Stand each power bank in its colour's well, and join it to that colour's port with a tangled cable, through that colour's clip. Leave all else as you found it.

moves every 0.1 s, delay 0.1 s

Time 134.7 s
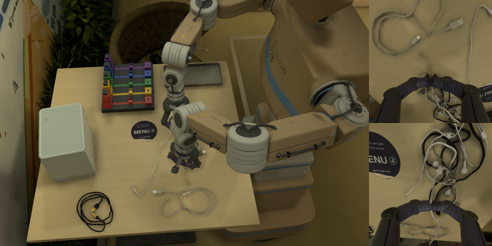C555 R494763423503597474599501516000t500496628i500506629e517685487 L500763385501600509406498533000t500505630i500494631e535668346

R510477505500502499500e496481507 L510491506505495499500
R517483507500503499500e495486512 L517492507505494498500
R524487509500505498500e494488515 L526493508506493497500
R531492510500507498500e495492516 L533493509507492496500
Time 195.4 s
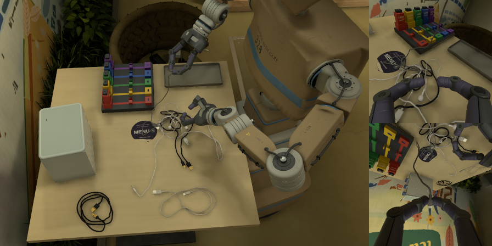C555 R491715450442566452563500423004t500489645i500509646e512646526 L502760440440557557562488578019t500518629i500483631e565701351

L500500499e487478513
R502498501500500501500 L501499499498500502500e496491504
R502498500 Le499498501
L501499501500500500500
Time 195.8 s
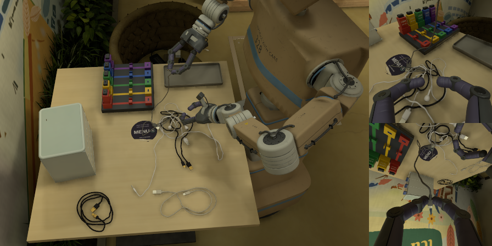C555 R490715450441565452563500422004t500489645i500509646e512646526 L502761440435557551562500579019t500518629i500483631e559690356

hold
hold
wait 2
L500499500
hold
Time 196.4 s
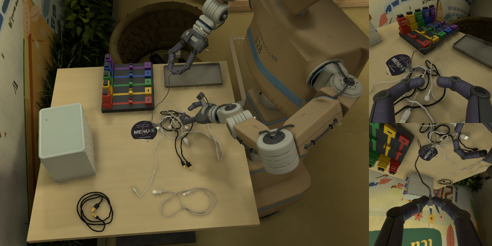C555 R490715450441565452563500422004t500489645i500509646e512646526 L502761440435557551562500579019t500518629i500483631e559690357

hold
hold
L496498506501496502500t500499500i500503499
L491498511502491504500t500495498i500509496
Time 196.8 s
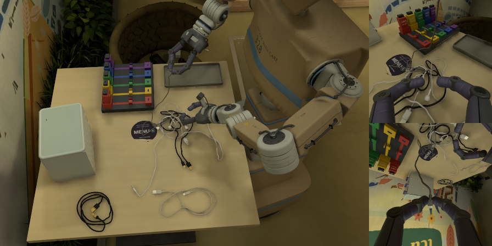C555 R490715450441565452563500422004t500489645i500509646e512646526 L501761440435557550561500579019t500518629i500483631e559690357

L485497517502486506500t500498499i500504498
L481497523503483508500t500500501i500498501
L479497525504481509500e473521543
L479497524504481509500e474512548
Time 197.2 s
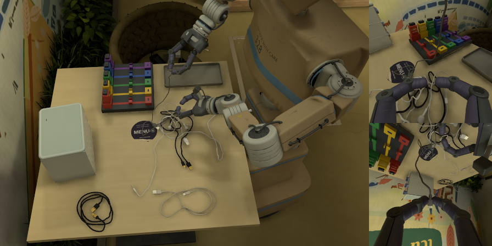C555 R490715450441565452563500422004t500489645i500509646e512646526 L494760447420548537543501590013t500516629i500486629e552698366

L480497521503483508500e479509546
L482498517503487506500e486509537
L484500511502492504500e492505525
L487503505e495500516
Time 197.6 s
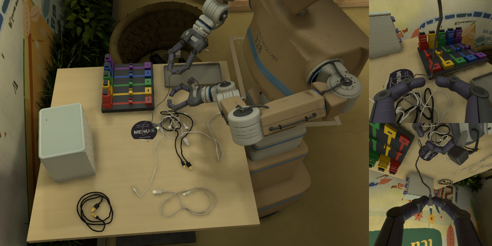C555 R490715450441565452563500422004t500489645i500509646e512646526 L485759455410539521523500597016t500516630i500484630e544702384

L491503503e497497509
L494502502e498498506
hold
Ri500451455 L500499500
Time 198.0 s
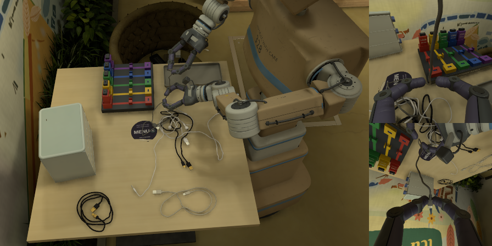C555 R490715450441565452563500422004t500489645i500509646e512646526 L480761457409537519520500598016t500516630i500484630e542701390

hold
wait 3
L502499500t500495500i500505500
L502500500
L502499500t500495500i500505500
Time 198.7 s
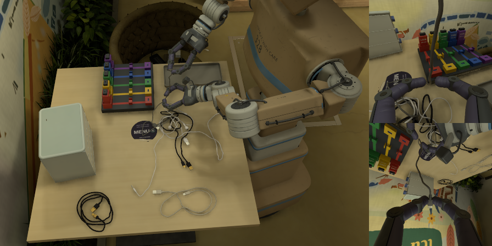C555 R490715450441565452563500422004t500489645i500509646e512646526 L481761457409538519521500598012t500514630i500486631e542701390

Lt500497500i500505500
Lt500497500i500505500
Lt500497500i500505500
Lt500496500i500505500
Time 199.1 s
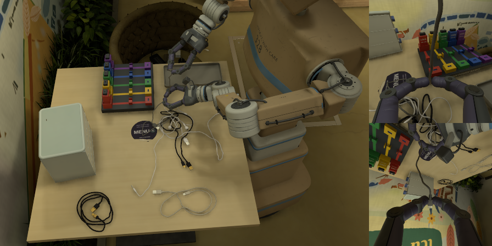C555 R490715450441565452563500422004t500489645i500509646e512646526 L481761457409538519521500598002t500510630i500492631e542701390

Lt500496500i500505500
Lt500495499i500506499
Lt500495496i500508495
R500499500500501500500 L501499500t500486489i500522483
R495502501501504499500e501500498 Lt500478481i500532470
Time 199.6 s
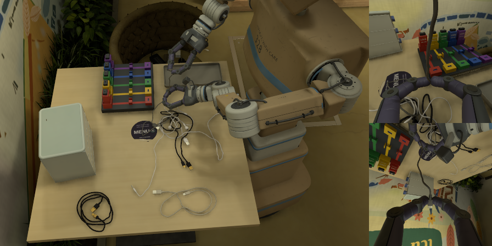C555 R490715450441565452563500422004t500489645i500509646e512646526 L481761457409538519521500598000t500508631i500493632e542701390

R489505503501508498500e504498495 Lt500478480i500532468
R480508504501513496500e504498490 Lt500479482i500530471
R471512506502519495500e501504484
R464515507503522494500e497512479 L502499501
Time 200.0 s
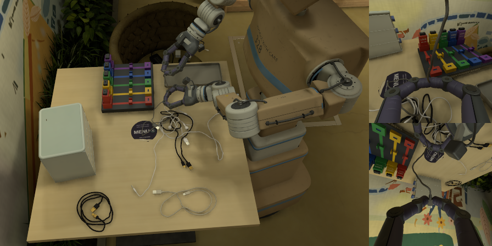C555 R483718452438569463550499413004t500489645i500509646e514645523 L481761457409537519521500598000t500505629i500496629e542701390

R463517507503523494500e495517478 L502500501500501499500
R463518507503522494500e495519477 L503501503499501498500i500531471
R465520507502520495500 L504502505499501497500
R468524507502514495500 L505502506499502497500
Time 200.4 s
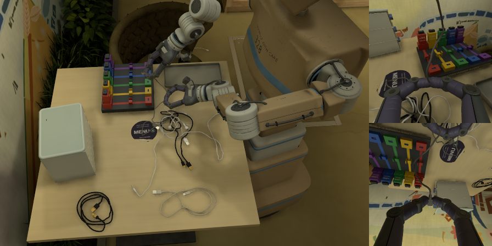C555 R466727456437576488518499402004t500489645i500509646e512651514 L481762458410540520522500598000t500505629i500496629e542702389

R471529506501509496500 L505502506499502497500e500501502
R474532505500504497500 L505502507499502497500e499499503
R476535505500501497500 L505502507499502497500e499500502
R479535504500499497500 L505503507499502497500
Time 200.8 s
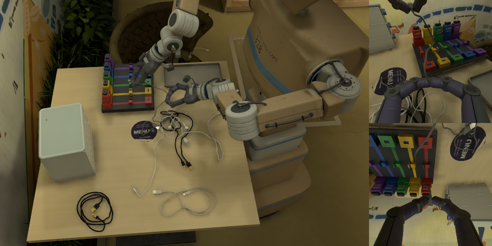C555 R453741459441581496506500400004t500489645i500509646e507661509 L483764460413544522525500597000t500505629i500496629e543704390

R481533504500499497500 L505503507499502496500
R486531503 L505503507500502496500
R491527502500500500500 L505502506500502497500
R495525502500500500500t500537475i500451454 L506502506499502497500
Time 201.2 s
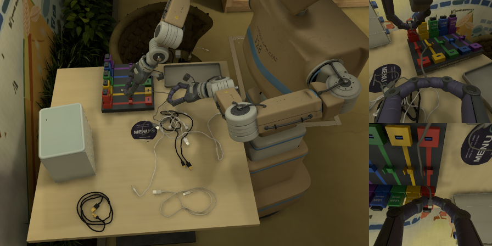C555 R445756460444583496507500400004t500489645i500509646e503672508 L485766463416549524528500596000t500505629i500496629e543706390

R498522502e495523498 L505503506499502497500
R500516501e496519500 L504502507499502497500
R500510501e498513499 L504502506499501497500
Re499507500 L504501504499501498500
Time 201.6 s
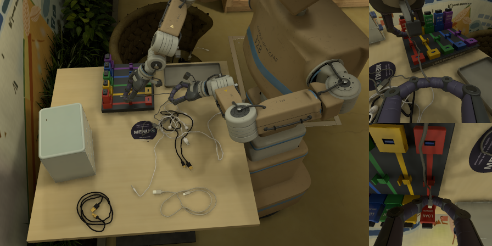C555 R444765461445583496507500400004t500489645i500509646e501681508 L487767466419553526530500595000t500505629i500496629e543708391

R501500501 L503500503500501499500
hold
hold
hold
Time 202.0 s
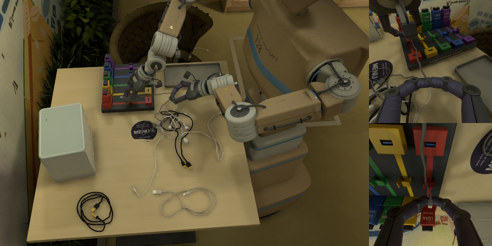C555 R444765461444583496507500400004t500489645i500509646e501682508 L488768467420554526531500595000t500505629i500496629e543709392

hold
hold
hold
L501498499
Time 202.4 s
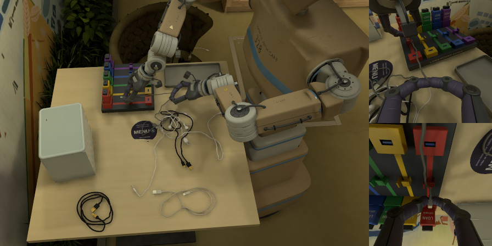C555 R444765461444583496507500400004t500489645i500509646e501682508 L488768467420554526531500595000t500505629i500496629e543709392

hold
hold
hold
hold
